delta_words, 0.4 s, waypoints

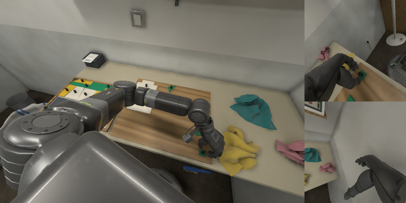R 583 -21 -29, 0 100 0, 89 0 45, 96, tips 15 -12 123, 21 106 124, 4 106 125, -13 107 122, -28 104 102. L 234 548 152, 0 100 0, -76 0 65, 26, tips 16 -26 124, 24 -67 126, 7 -68 125, -10 -40 66, -21 -39 60. Base. Head 33 52. Camera 601, 0 79 61, 100 0 0

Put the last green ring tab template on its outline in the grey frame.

R right 0 tipaway 0 L left 2 close 1t500500500i500500500m500499500r500500500l500500500 B500500500
